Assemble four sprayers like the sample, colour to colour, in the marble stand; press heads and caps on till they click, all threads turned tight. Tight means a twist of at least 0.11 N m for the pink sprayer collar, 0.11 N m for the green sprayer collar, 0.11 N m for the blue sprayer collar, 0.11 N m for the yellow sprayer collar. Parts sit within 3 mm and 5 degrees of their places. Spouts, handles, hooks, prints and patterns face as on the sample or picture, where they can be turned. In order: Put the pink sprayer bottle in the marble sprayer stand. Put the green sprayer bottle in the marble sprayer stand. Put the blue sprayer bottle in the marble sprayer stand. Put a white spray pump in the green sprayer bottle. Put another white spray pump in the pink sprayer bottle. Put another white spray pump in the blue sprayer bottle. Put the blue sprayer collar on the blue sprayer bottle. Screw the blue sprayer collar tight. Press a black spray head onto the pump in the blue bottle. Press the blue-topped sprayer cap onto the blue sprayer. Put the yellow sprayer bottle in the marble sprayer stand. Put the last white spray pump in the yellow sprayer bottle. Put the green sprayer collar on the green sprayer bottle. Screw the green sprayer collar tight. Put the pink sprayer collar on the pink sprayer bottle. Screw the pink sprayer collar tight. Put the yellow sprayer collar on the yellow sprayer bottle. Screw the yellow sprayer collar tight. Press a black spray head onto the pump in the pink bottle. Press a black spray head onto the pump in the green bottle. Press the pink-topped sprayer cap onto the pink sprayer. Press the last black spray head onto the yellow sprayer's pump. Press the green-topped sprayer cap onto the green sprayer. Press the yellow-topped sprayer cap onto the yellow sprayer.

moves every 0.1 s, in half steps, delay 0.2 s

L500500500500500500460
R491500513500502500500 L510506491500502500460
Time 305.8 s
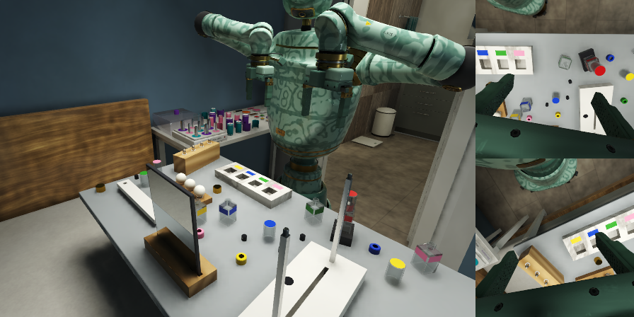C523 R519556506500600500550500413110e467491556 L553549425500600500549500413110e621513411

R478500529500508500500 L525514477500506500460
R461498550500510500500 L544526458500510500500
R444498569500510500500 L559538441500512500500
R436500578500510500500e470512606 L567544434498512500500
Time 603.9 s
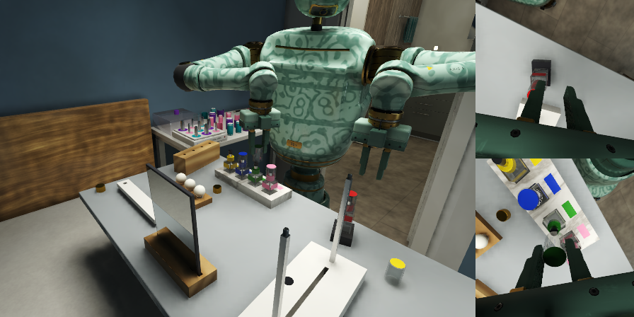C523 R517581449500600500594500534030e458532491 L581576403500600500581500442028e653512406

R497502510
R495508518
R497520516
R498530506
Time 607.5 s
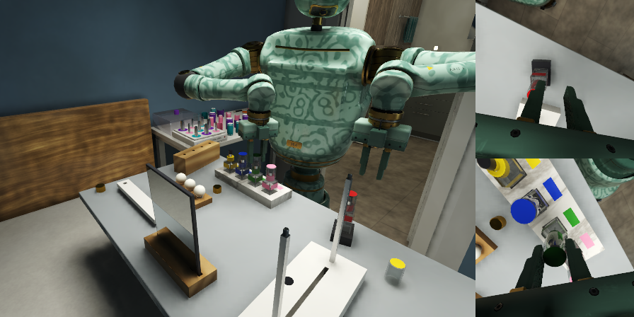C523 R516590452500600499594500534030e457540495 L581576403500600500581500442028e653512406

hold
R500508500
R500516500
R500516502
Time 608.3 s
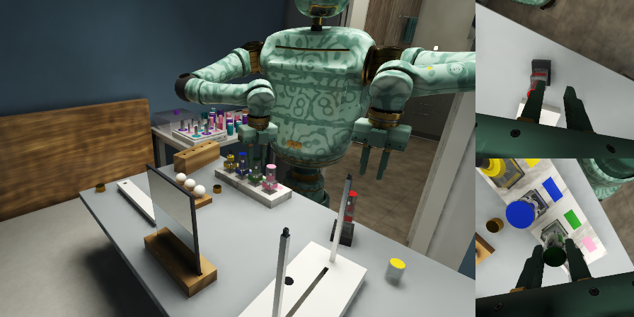C523 R516593452500600499594500534030e457542495 L581576403500600500581500442028e653512406

R500516502
R500520502
R500522502
hold
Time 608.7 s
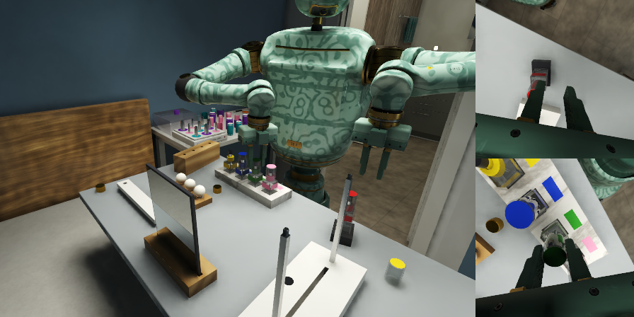C523 R516594452500600499594500534030e458542495 L581576403500600500581500442028e653512406

hold
R500512502
R500502502
R500500502
hold
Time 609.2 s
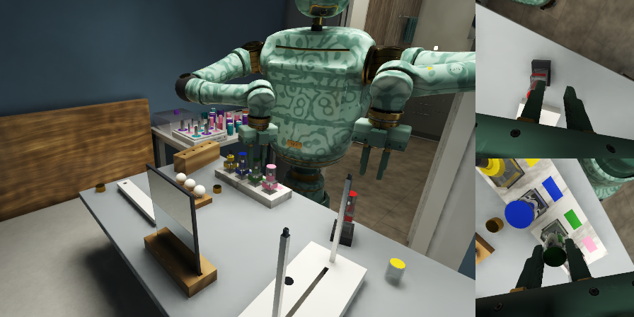C523 R516594452500600499594500534030e457542495 L581576403500600500581500442028e653512406

hold
hold
R500500502500500500512 L500500500500500500523
hold
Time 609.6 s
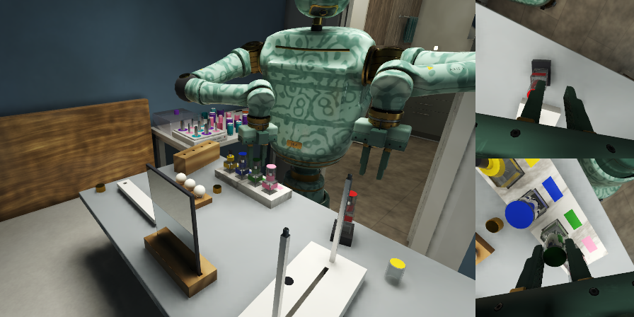C523 R516594452500600499594500534030e457542495 L581576403500600500581500442028e653512406

hold
hold
R500496500 L502500500500502500500
R500474500 L503502486500516500500
R500450500 L504504466500532500500
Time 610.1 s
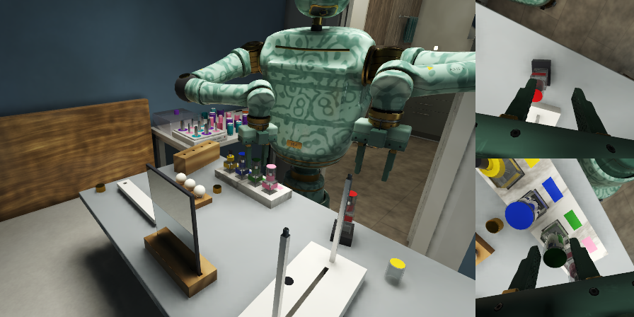C523 R516594452500600499594500534042e457542495 L581576403500600500581500442051e653512406

R498444502500504500500e494458492 L507510438500546500500
R492450506502510500500e488462501 L509518415500556500500
R465462524502524500500e469466528 L511522405498558500500
R436474541500534500500e451472561 L511528403498556500500
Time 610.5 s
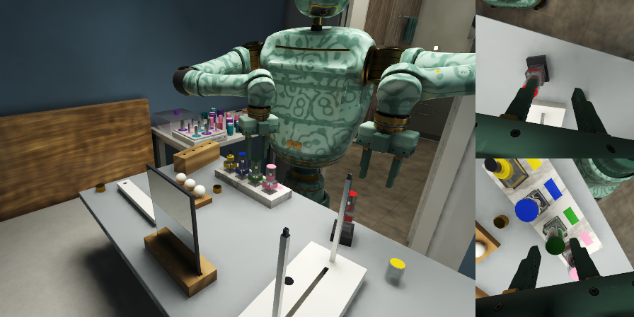C523 R516585452500600499594500533042e456535494 L582577395500600500566501425051e653514406

R419484556500538500500e444478585 L509534409498554500500
R411490563500536500500e447484599 L510542417498552498500
R409496563502536500500e454490607 L508554431498546500500
R409498563502534500500 L505558450498538500500
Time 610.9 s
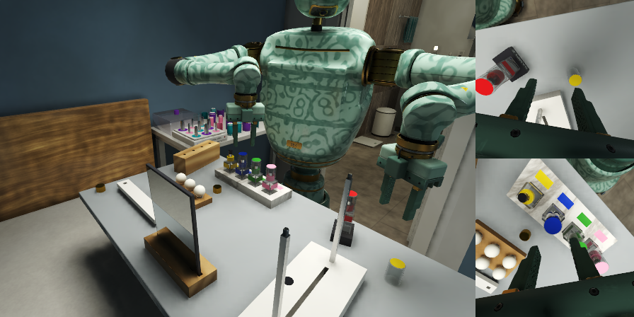C523 R501578462500600499600500507042e444528512 L585585372500600501524501403051e647518403

R409500565502532500500 L504548472496526500500
R409502565502532500500 L502532492496512500500
R409502563502532502500 L500516500
R407502563500532502500
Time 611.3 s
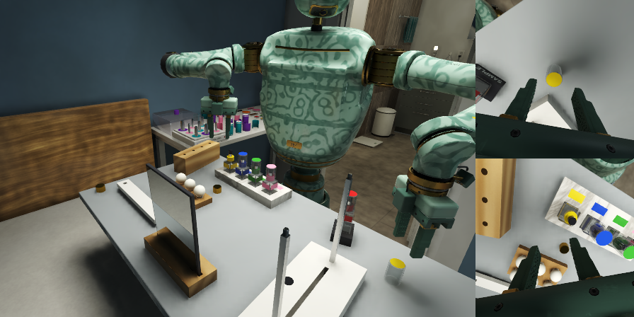C523 R484578473501600499599499485042e438527531 L586596363500600501500501400051e644522402

R407502563500532502500 L500500500500500500500
R409504565502532500500
R409504565502532500500
R409504563500534502500
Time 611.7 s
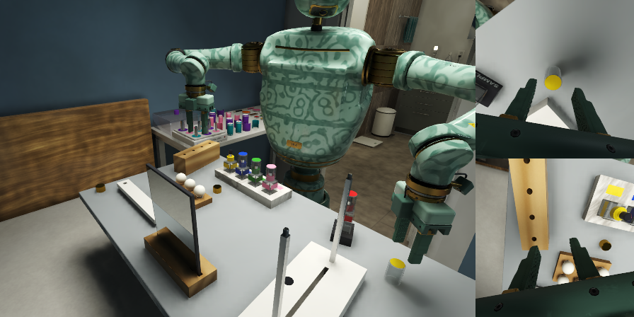C523 R461579488500600499591499458042e439524561 L586598363500600500499500400051e644523402

R409504563500534502500
R411504563502534502500
R413504561502536502500
R421504554500538502500
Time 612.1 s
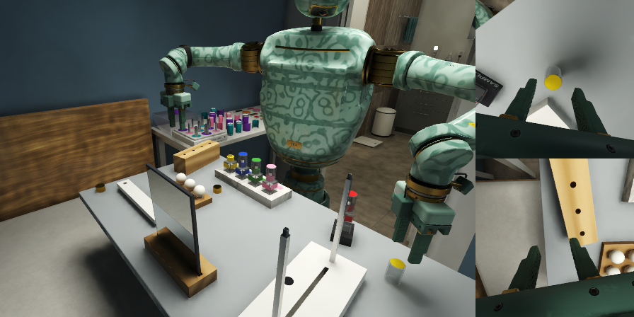C523 R443580500501600499579499439042e443522573 L586598363500600500499500400051e644523402

R444502539500532502500
R473500519500520500500
R490500507500510500500
hold
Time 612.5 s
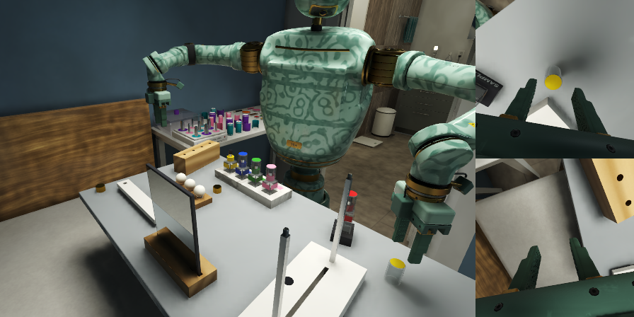C523 R425580512500600500559500419042e446520582 L586598363500600500499500400051e644523402

hold
hold
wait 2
R502500498
hold
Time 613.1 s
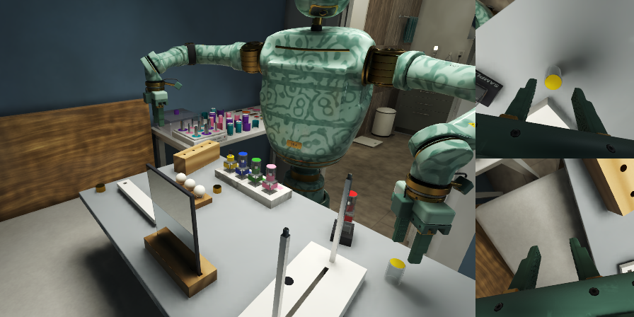C523 R425581512500600500557500418042e446520582 L586598363500600500499500400051e644523402

hold
hold
L496524502
L490548505
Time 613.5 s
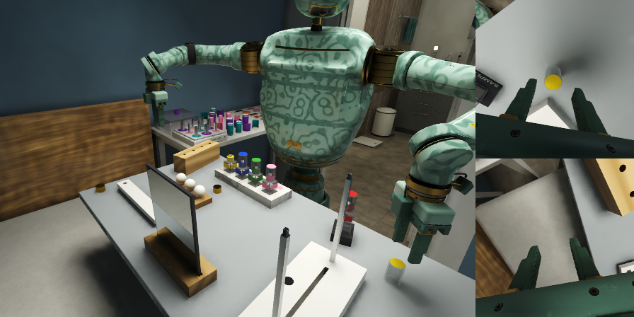C523 R425581512500600500557500418042e446521581 L586598363500600500499500400051e644523402

L492556504
L498550500
L500536500
L500520502
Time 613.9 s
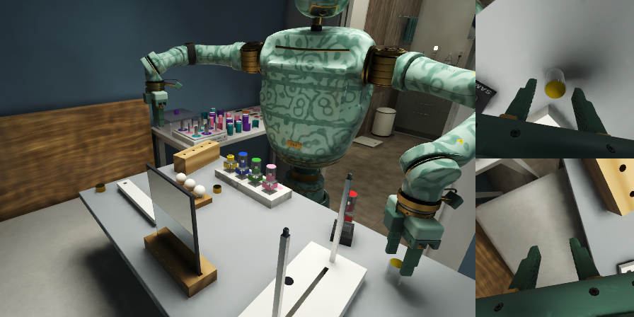C523 R425581512500600500557500418042e446521581 L585609363500600500499500400051e641528401

L500508502
hold
hold
L500500500500500500460
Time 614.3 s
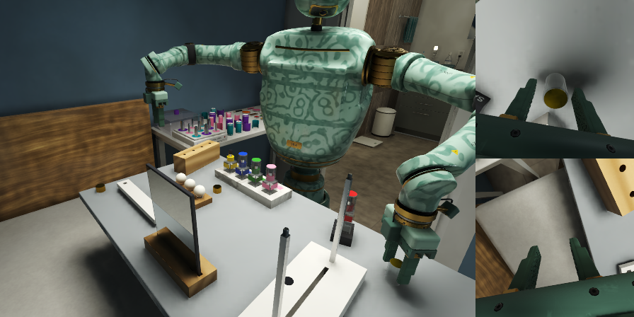C523 R425581512500600500557500418042e446521581 L585612363500600500499500400051e640529401

L502500500500500500460
L500498500500500500470
hold
L500494500
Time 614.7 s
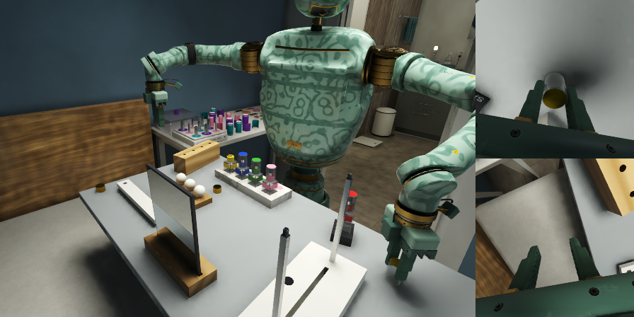C523 R425581512500600500557500418042e446520581 L585612363500600500499500400030e640529401

L502474502
L500446504
L497422512500502500500
L491404521500504500500e516456503
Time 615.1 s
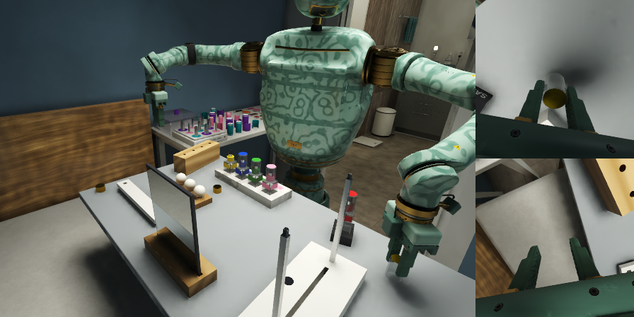C523 R425581512500600500557500418042e446521581 L585606363500600500499500400030e642527401

L484404537502506500500
L477412553502506500500
L468424568500508500500
L462436578502508498500
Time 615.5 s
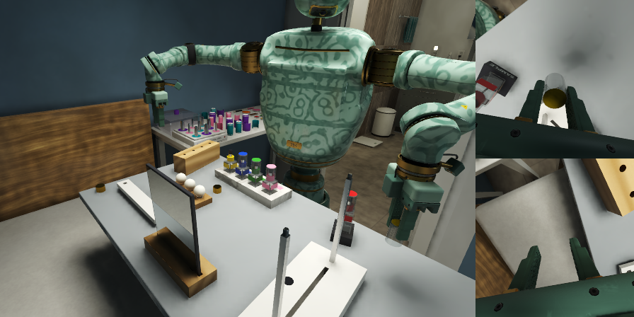C523 R425581512500600500557500418042e446521581 L581586371500600499495499400030e645518402

L456448584502508498500
L451456589502508500500
L447464593502508500500
L445472595502508500500
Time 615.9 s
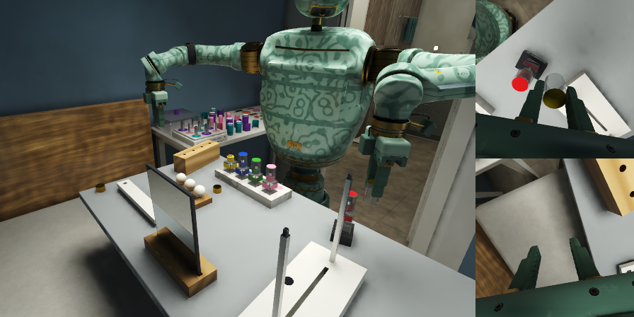C523 R425581512500600500557500418042e446521581 L573575386500600499490499401030e644514402

L443480595502508500500
L439484593502508500500
L437488592502508500500
L433492592500508502500
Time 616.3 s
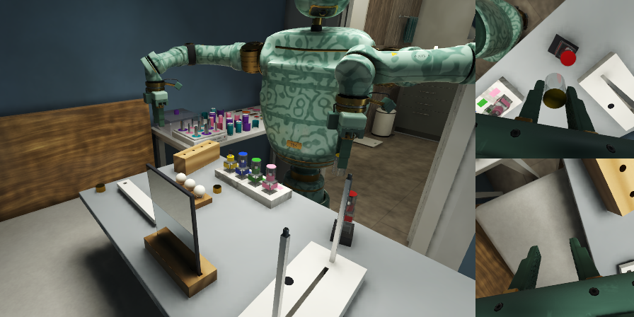C523 R425581512500600500557500418042e446521581 L559569409501600500483500401030e630507398

L431496592500508502500
L431500588502508502500
L429502588502508500500
L426504586502508500500
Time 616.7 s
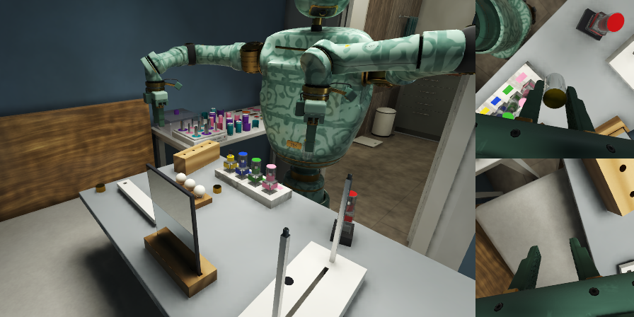C523 R425581512500600500557500418042e446521581 L546568426500600499478499403030e614503397

L422508584502508502500
L420510582502508502500
L420512578500508502500
L420516576500508502500
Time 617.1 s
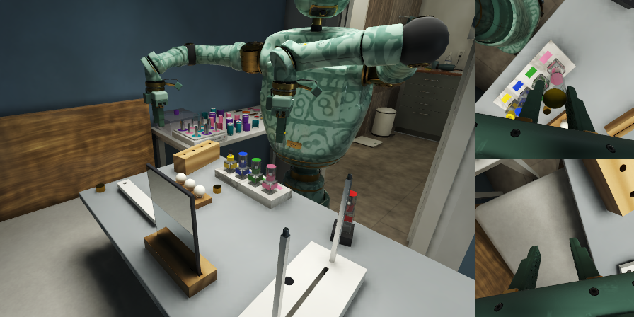C523 R425581512500600500557500418042e446521581 L529569444501600500472500404030e589501402

L418518576502510502500
L416520575502510502500
L416524571500508502500
L417528567500508504500
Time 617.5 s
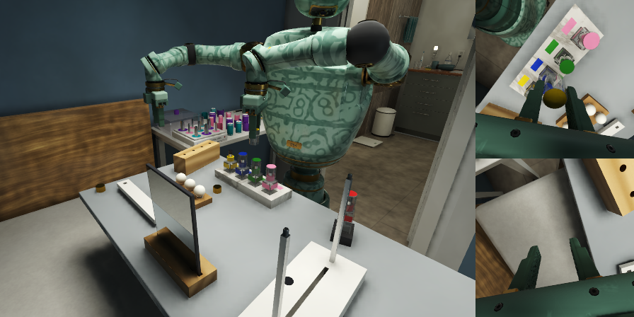C523 R425581512500600500557500418042e446521581 L511572460501600500465500406030e567502413

L429530556500510504500
L446530539500510502500
L471526522
L490518507
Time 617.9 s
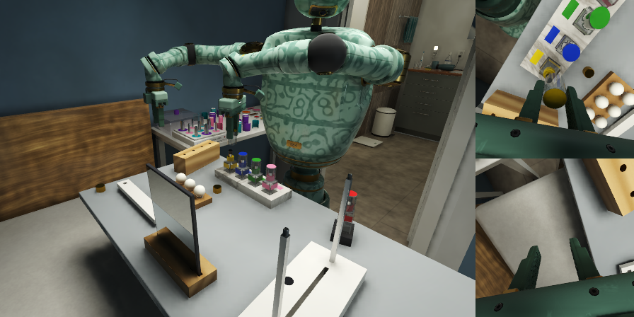C523 R425581512500600500557500418042e446521581 L495579473501600499459500409030e551509428

hold
hold
hold
L510506503
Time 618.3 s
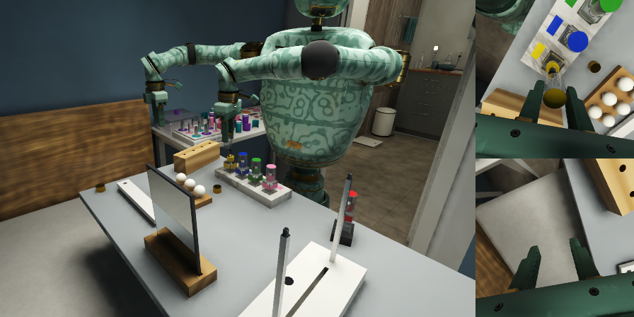C523 R425581512500600500557500418042e446521581 L493582475500600500458500409030e548512431

L518516503
L514524501
L506530502
L500528502
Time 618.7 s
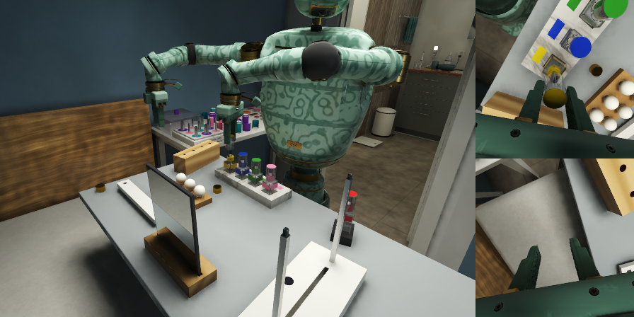C523 R425581512500600500557500418042e446521581 L495584475500600500458500409030e549513430

L500522500
L500514500
L502508500
L502506500
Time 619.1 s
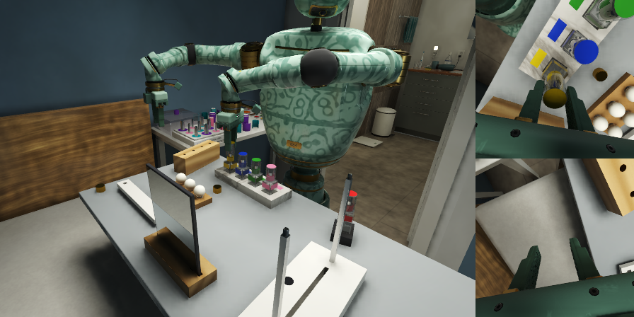C523 R425581512500600500557500418042e446521581 L495590475500600500458500409030e548517430

L500508500
hold
hold
L502504500
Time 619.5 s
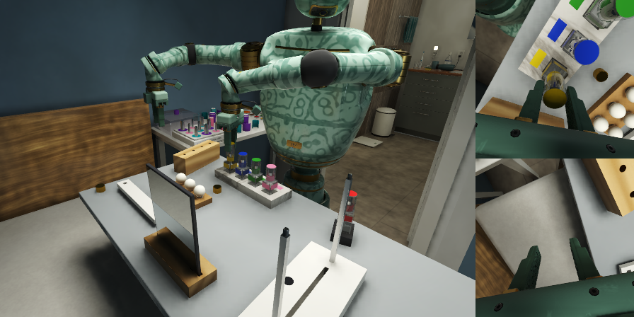C523 R425581512500600500557500418042e446521581 L495590475501600500458500409030e548518431

L502500500
L502496500
hold
hold
hold
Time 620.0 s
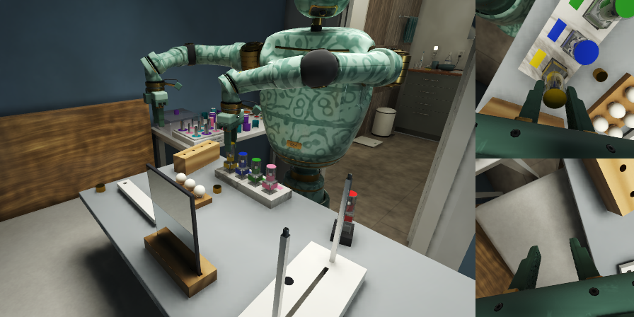C523 R425581512500600500557500418042e446521581 L495590475500600500458500409030e549517430

L502502502
L502506502
L500506500
L500506500
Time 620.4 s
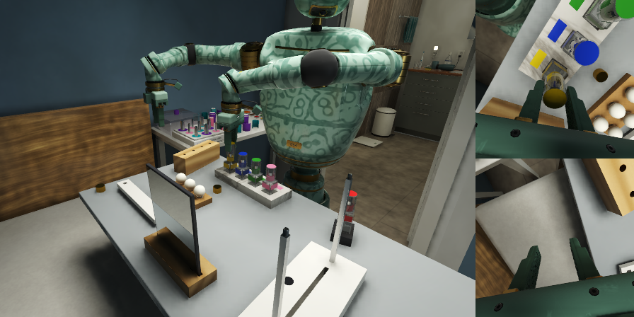C523 R425581512500600500557500418042e446521581 L495590475500600500458500409030e549517430

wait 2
L502504500
L502500500
L500498500
L500496500
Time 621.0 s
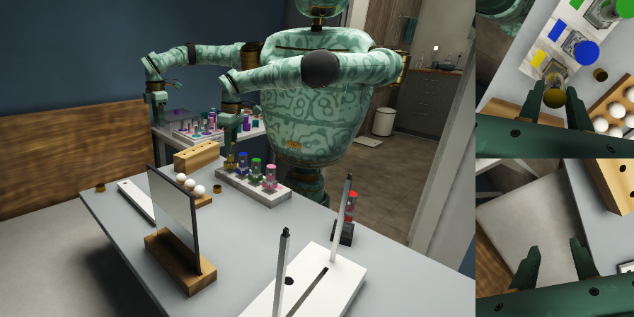C523 R425581512500600500557500418042e446521581 L495590475500600500458500409030e549517430

hold
L500500500
L500502500
L500504500
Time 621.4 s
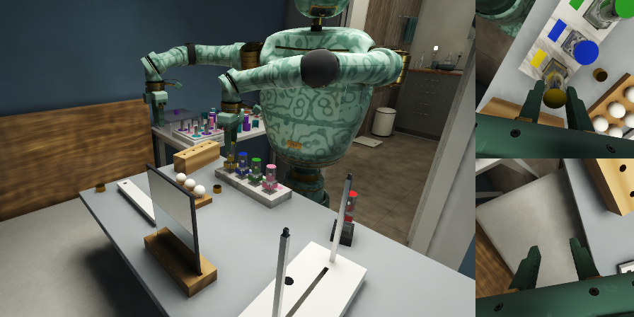C523 R425581512500600500557500418042e446521581 L495590475500600500458500409030e549517430

L502506502
L502504502
L500502500
hold
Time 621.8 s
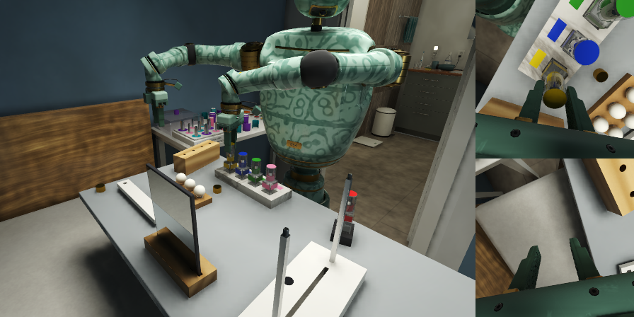C523 R425581512500600500557500418042e446521581 L495591475500600500458500409030e548518430

hold
hold
L502508500
L502516500
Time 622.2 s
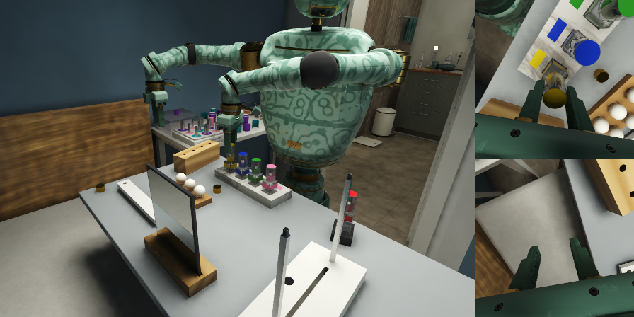C523 R425581512500600500557500418042e446521581 L495591475500600500458500409030e548518430

L500516500
L500510500
L502508502
L502508500
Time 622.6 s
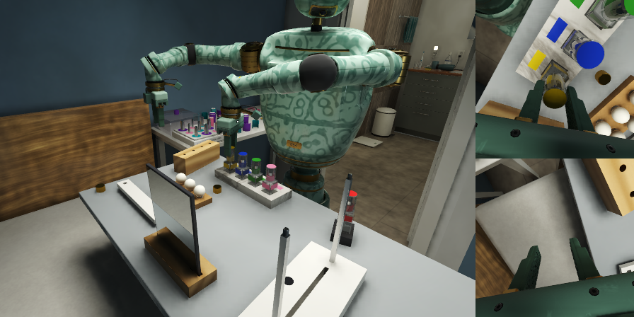C523 R425581512500600500557500418042e446521581 L495594475500600500458500409030e548520431

L502512500
L502516500
L502520500
L502524500
L500524500
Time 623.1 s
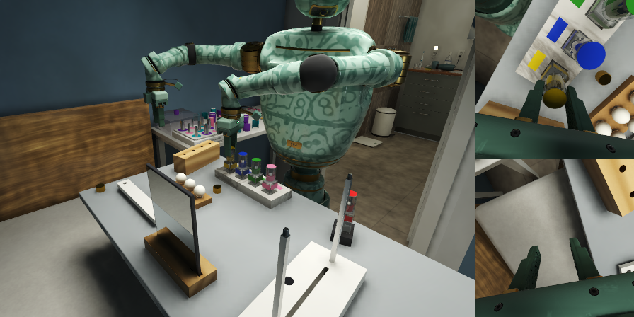C523 R425581512500600500557500418042e446521581 L495595475500600500458500409030e548520431

L500522500
L500512500
L500504500
L502502500
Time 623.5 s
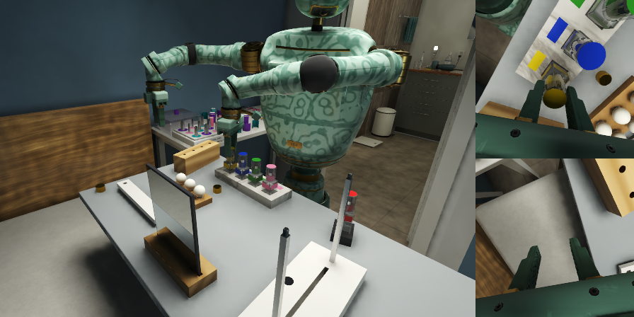C523 R425581512500600500557500418042e446521581 L495595475500600500458500409030e548521431

hold
hold
hold
L500502500500500500512
hold
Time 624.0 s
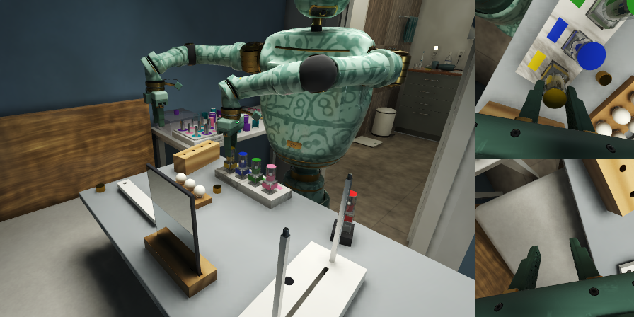C523 R425581512500600500557500418042e446521581 L495595475500600500458500409030e548520430

hold
hold
L502494502
L502476502
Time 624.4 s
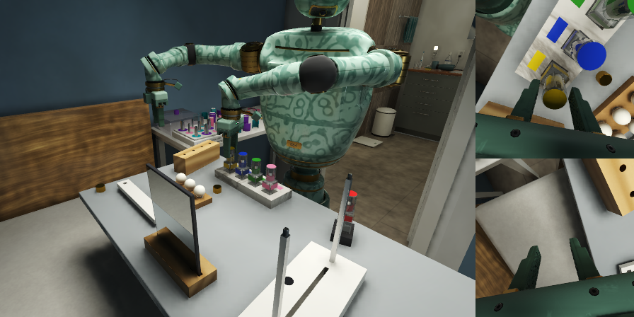C523 R425581512500600500557500418042e446521581 L495595475500600500458500409042e548521430

L500454500
L502438498
L508434496
L527438487
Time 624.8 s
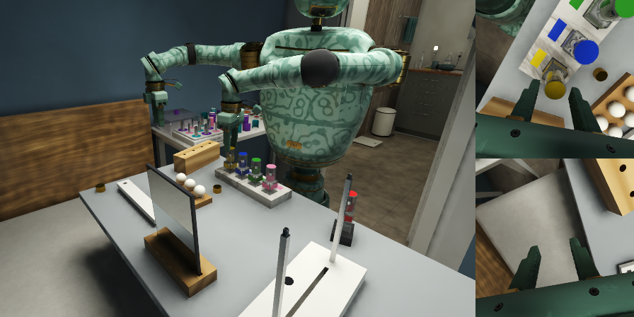C523 R425581512500600500557500418042e446521581 L495588475500600500458500409042e549517430

L547446473
L562452463
L572454458
L576458458
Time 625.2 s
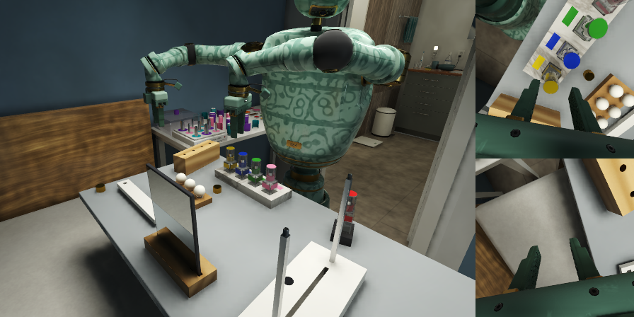C523 R425581512500600500557499418042e446521581 L504574470499600500458500409042e557505422

L572464460
L556474469
L535484478
L517492489
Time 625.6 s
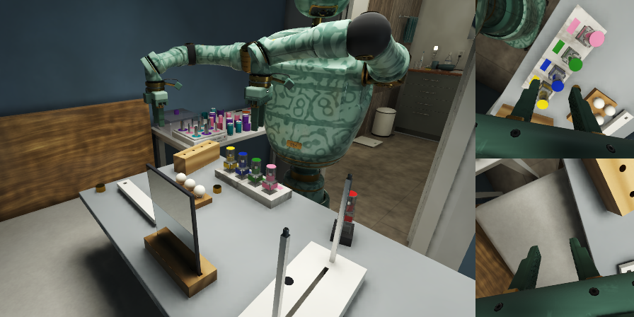C523 R425581512500600500557499418042e446521581 L518566462499600500458500409042e568499414

hold
hold
hold
hold
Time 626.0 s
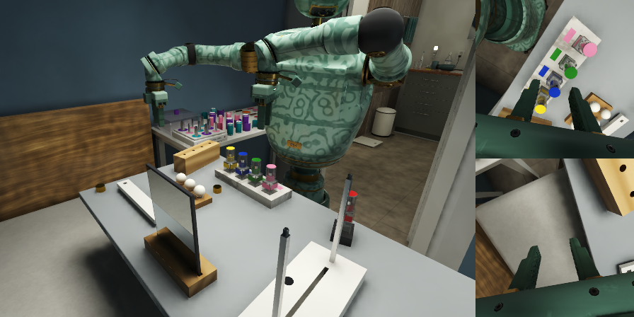C523 R425581512500600500557500418042e446521581 L521565460500600500458500409042e572497411

hold
hold
hold
hold
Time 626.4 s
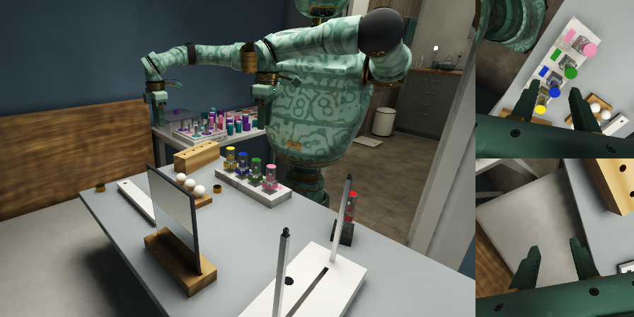C523 R425581512500600500557500418042e446521581 L521565460500600500458500409042e572497411

hold
hold
hold
hold
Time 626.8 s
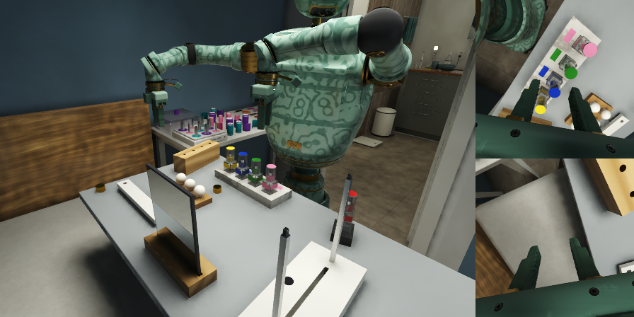C523 R425581512500600500557500418042e446521581 L521565460500600500458500409042e572497411

done
